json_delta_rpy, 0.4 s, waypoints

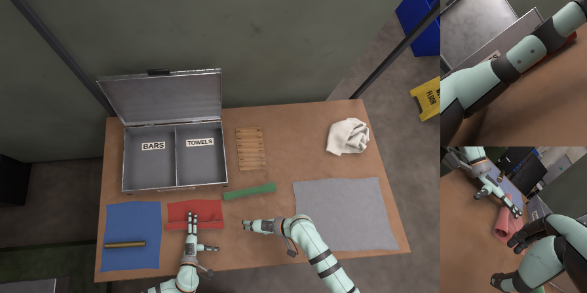R 580 -223 917, 7 23 -97, 25 94 24, 40, tips 13 13 104, 18 65 106, 4 65 105. L 582 -14 818, 46 -20 -86, -89 -8 -45, 81, tips 103 -4 28, 23 -121 81, 4 -137 75. Base. Camera 549 -97 1891, 34 -3 -94, -8 -100 0

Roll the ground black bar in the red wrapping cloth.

{"right": {"position": {"x": -0.1, "y": -0.2, "z": -0.1}, "grip": 0.50, "thumb": {"thumb_x": 0.2, "thumb_y": -0.3, "thumb_z": -0.2}, "index": {"index_x": 0.0, "index_y": 0.6, "index_z": -0.8}, "middle": {"middle_x": 0.0, "middle_y": -0.2, "middle_z": -0.8}}, "left": {"position": {"x": -0.3, "y": 0.1, "z": -2.2}, "rotation": {"roll": -0.5, "pitch": 0.6, "yaw": 0.0}, "thumb": {"thumb_x": 0.1, "thumb_y": 1.0, "thumb_z": -0.5}, "index": {"index_x": 0.1, "index_y": 0.4, "index_z": 0.4}, "middle": {"middle_x": 2.6, "middle_y": 8.9, "middle_z": 12.7}}, "base": {"forward": 0.0, "left": -0.2, "turn_left": 0.0}}
